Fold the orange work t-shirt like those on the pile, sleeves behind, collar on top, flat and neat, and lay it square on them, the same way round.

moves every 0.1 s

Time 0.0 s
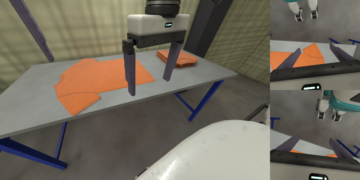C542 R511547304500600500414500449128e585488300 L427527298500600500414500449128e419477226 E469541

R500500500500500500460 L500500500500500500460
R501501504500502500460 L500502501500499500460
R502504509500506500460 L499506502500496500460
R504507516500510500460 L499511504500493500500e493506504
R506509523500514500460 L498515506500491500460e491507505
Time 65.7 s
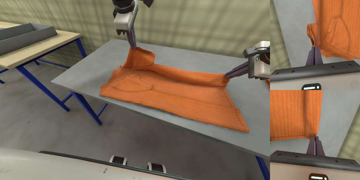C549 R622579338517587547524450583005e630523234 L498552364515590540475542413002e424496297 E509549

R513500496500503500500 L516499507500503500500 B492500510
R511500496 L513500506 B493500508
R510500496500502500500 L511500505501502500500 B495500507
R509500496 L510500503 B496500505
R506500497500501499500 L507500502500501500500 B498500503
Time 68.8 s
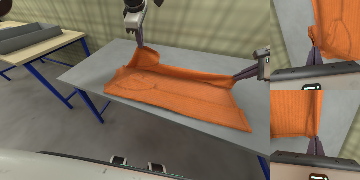C549 R628579336519587546527450582005e631525231 L505552367516591539471542414002e432498298 E508549

E432500
E413500
E414500
E438500
hold
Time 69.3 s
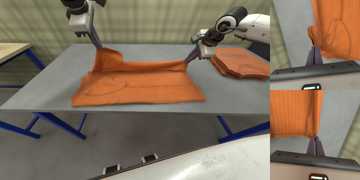C549 R576579377500587550494450587005e619525282 L451552359500591543506542410002e410498268 E485549

hold
hold
hold
hold
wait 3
R500500498501500500500 L500502496502500500500
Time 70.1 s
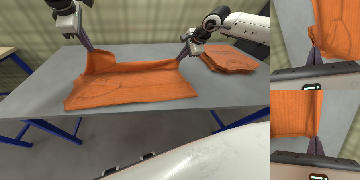C549 R569579381498587550490450586005e617525288 L445552357498591542511542410002e408498264 E483549

R500501497502500500500 L501504490503501501500
R501501495503501500500 L501506485505501501500
R502502494504501501500 L502508482506501501500
R501503493505501501500 L503510481507502501500
R501503494504501501500 L503511481507502501500
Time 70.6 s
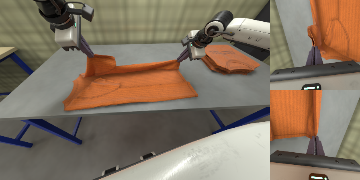C549 R570580378498583555491445583005e620527284 L446556349497585552508552415002e399496256 E483549

R501503495504501500500 L502513482506502501500
R501503495504501500500 L502513483506502501500
R500504495504500500500 L502514483506501501500
R501504495504500500500 L502515484506501501500
R501504495504500501500 L502516485506502502500
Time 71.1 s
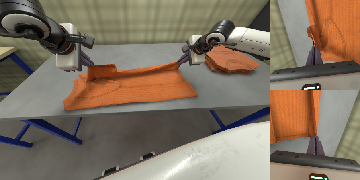C549 R570582375498579562492439578005e623530279 L447563339497578562504562422002e392496250 E483549

R501504496504500501500 L502517486506502502500e494501494
R501505496504500500500 L501518487506502502500e495503497
R500506496504500500500 L501519488506502502500e494506499
R500506496504500500500 L502520488506502502500e495509502
R501507496504500500500 L502520489506502502500e496511505
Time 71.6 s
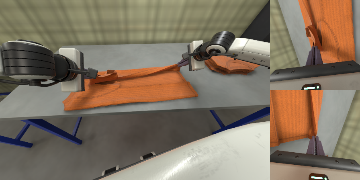C549 R570584373498574567492433574005e626533275 L448573332497570572499572430002e389498248 E483549

R501507496504500500500 L501520492506502502500e497513507
R501508497503500500500 L501520494505502502500
R501509497503500500500 L502521495504502503500
R500508497503500500500 L501521496503502503500
R501507498503500500500 L501517497503501502500
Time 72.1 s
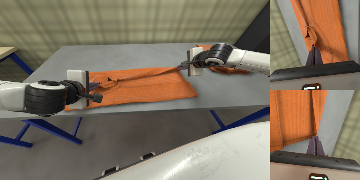C549 R571588371498570572492428569005e627535272 L449584329497564577493577436002e388507253 E483549

R500505499 L501512498502501501500
R500503500 L500507499
R500501500
hold
hold
hold
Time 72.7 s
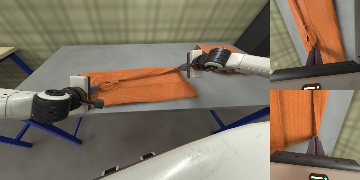C549 R571590371498568573492427568005e628536271 L449588328497562579492578438002e388510255 E483549

R501500500496500500520 L500500501495500500522
R501500500490500500500 L500501501490500500500e506484497
R500500501487500500500 L500500501487500500500
R500501500485500499500 L499501500485500499500
R500502499484500499500 L500502499483500499500
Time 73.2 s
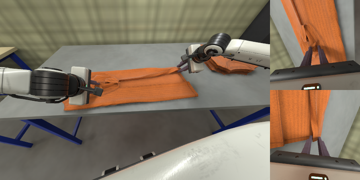C549 R571591371498582557492443582025e625533277 L448589328497577563492563423024e391502254 E483549

R499502499484500500500 L500503498482500499500
R500504498483500499500 L500503496482500499500
R500505497482500499500e482487523 L500504495482500499500
R500504496482500499500e481486522 L501504494481500499500
R501503495482500499500 L501505493481500499500
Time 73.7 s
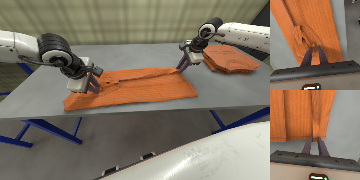C549 R571593369499596526491474596025e616526289 L449591326499594533493533406024e396500257 E483549

R500503493483500499500 L501505491482500499500
R499504492484500499500 L500504490482500500500
R500503491486500500500 L500503488483500500500
R501502490489500500500 L501504487485500499500
R501502489494500499500 L501503485490500499500e504502504
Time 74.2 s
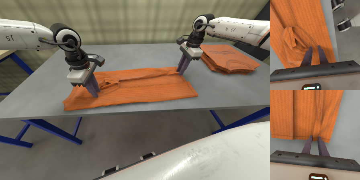C549 R571594364499600500491499600025e607524297 L449593320500600502493502400024e400506263 E483549

R501502488 L501502484495500500500
R502501487 L500500484
R503500487 L500500484
R502500487500500500497 L501500485
R502500486500500500509 L501500485
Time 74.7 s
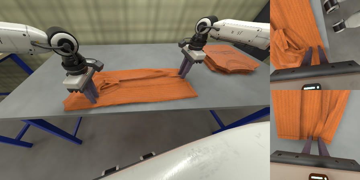C549 R572595357500600500491500600023e611525294 L449593311500600500493500400024e398504261 E483549

R502499486 L501499484
R501497487 L500497484
R501492489 L500493486
R501485491 L501487489
R501476493 L501480492
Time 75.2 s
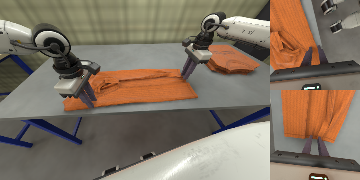C549 R573590351500600501491499600024e616525289 L450589303500600500493500400024e395501256 E483549

R500471495 L500476494
R500481497 L500483496
R500494499 Le502495497
R500500500e499496500
hold
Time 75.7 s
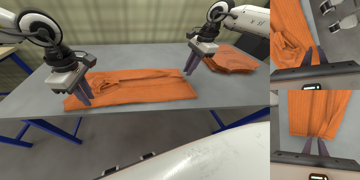C549 R573583350500600500491500600024e616523288 L450583302500600500493500400024e395497253 E483549

hold
R500500500
R500497500e500497500 L500497500e500497500
R500491500e500491500 L500491500e500491500
R500485500e500484500 L500484500e500484500
R500480500e500480500 L500479500e500480500
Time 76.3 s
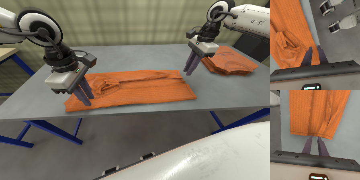C549 R573582350500600500491500600024e616523288 L450583302500600500493500400024e395497254 E483549

R500475500e499478500 L500475500e500478499
R500475500e499479500 L500475500e500479499
R500478500e500480500 L500478500e500480500
R500480500e500480500 L500481500e500480500
R500481500e500480500 L500481500e500480500
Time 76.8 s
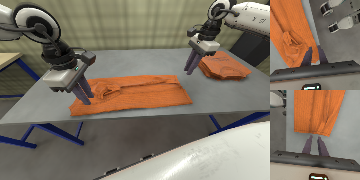C549 R573581350500600500491500600024e615522288 L450581302500600500493500400024e395497253 E483549

R500480500e500480500 L500480500e500480500
R500480500e500480500 L500480500e500480500
R500482500e500481500 L500482500e500481500
R500482500e500482500 L500482500e500482500
R500482500e500482500 L500482500e500482500
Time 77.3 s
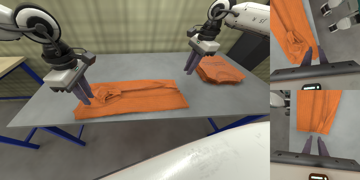C549 R573581350500600500491500600024e615522288 L450581302500600500493500400024e395497253 E483549

R500482500e500482500 L500482500e500481500
R500481500e500481500 L500481500e500481500
R500482500e500481500 L500482500e499481500
R500484500e500481500 L500484500e499482501
R500489500e500484500 L500489500e500485502
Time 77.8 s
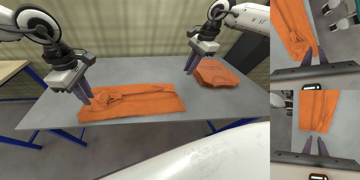C549 R573582350500600500491500600024e616522288 L450582302500600500493500400024e395497254 E483549

Le500492501
hold
R500500500
hold
hold
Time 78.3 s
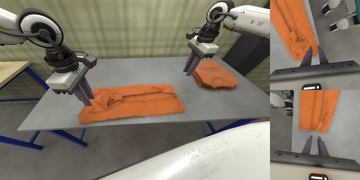C549 R573583350500600500491500600024e616523288 L450583302500600500493500400024e395498254 E483549

L500499500
B500500495
B500500487
B500500477
R501500500 B500500467
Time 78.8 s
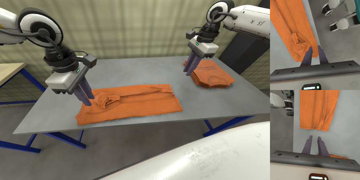C549 R573583350500600500491500600024e616523288 L450583302500600500493500400024e395497254 E483549

B500500457
R501500500 B500500449
R501500499 L501500501 B500500442
B500500435
R501500500500501500500 B500500430
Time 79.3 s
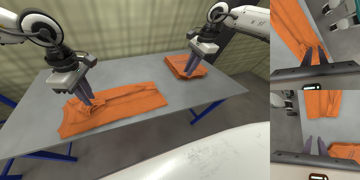C549 R573583350500600500491500600024e618523285 L450583302500600500493500400024e397497257 E483549

B500500426
B500500423
B500500422
B500500422
R500499499 B500500423
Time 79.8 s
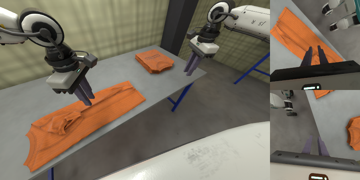C549 R573583350500600500492500600024e618523284 L450583302500600500493500400024e397498257 E483549

B500500425
R500500500 B500500429
B500500434
B500500440
B500500447
